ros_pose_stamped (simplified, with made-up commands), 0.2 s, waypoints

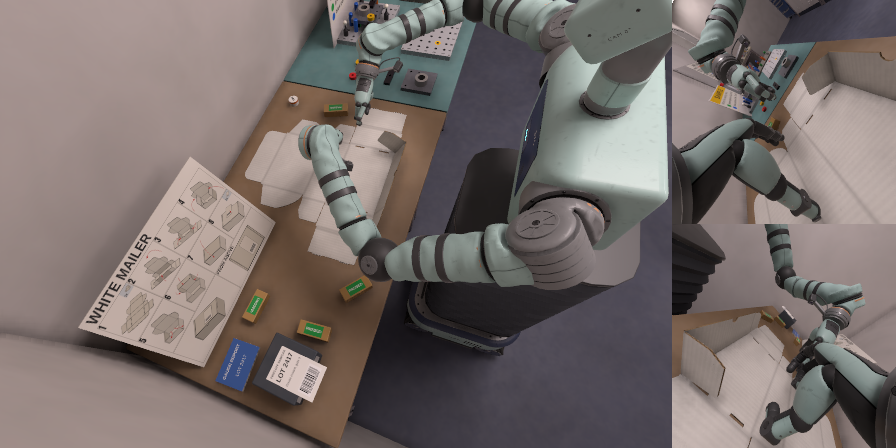R 481 -152 116, 1 26 -97, 1 97 26, 30, tips 13 10 91, 13 68 92, 5 37 62. L 525 -15 116, 21 0 -98, -2 100 0, 81, tips 13 10 103, 17 -88 105, 4 -90 106. Base. Camera 227 515 896, 25 -38 -89, -93 -34 -12
right_pose: {position: {x: 0.4810, y: -0.1516, z: 0.1160}, orientation: {x: 0.006, y: 0.991, z: 0.131, w: 0.003}}
right_gripper: {position: 0.0300}
right_thumb: {thumb_x: 0.0131, thumb_y: 0.0098, thumb_z: 0.0908}
right_index: {index_x: 0.0132, index_y: 0.0682, index_z: 0.0917}
right_middle: {middle_x: 0.0053, middle_y: 0.0367, middle_z: 0.0624}
left_pose: {position: {x: 0.5253, y: -0.0148, z: 0.1158}, orientation: {x: -0.008, y: 0.995, z: 0.000, w: 0.104}}
left_gripper: {position: 0.0806}
left_thumb: {thumb_x: 0.0129, thumb_y: 0.0101, thumb_z: 0.1033}
left_index: {index_x: 0.0174, index_y: -0.0877, index_z: 0.1047}
left_middle: {middle_x: 0.0039, middle_y: -0.0902, middle_z: 0.1056}
base: {forward: 0.0000, left: 0.0000, turn_left: 0.000}

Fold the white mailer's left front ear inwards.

right_pose: {position: {x: 0.4858, y: -0.1521, z: 0.1128}, orientation: {x: 0.006, y: 0.991, z: 0.132, w: 0.001}}
right_gripper: {position: 0.0293}
right_thumb: {thumb_x: 0.0133, thumb_y: 0.0102, thumb_z: 0.0904}
right_index: {index_x: 0.0131, index_y: 0.0684, index_z: 0.0915}
right_middle: {middle_x: 0.0052, middle_y: 0.0369, middle_z: 0.0625}
left_pose: {position: {x: 0.5303, y: -0.0155, z: 0.1128}, orientation: {x: -0.005, y: 0.994, z: 0.001, w: 0.105}}
left_thumb: {thumb_x: 0.0127, thumb_y: 0.0095, thumb_z: 0.1036}
left_index: {index_x: 0.0178, index_y: -0.0881, index_z: 0.1048}
left_middle: {middle_x: 0.0039, middle_y: -0.0899, middle_z: 0.1054}
base: {forward: -0.0010, left: 0.0002, turn_left: 0.000}
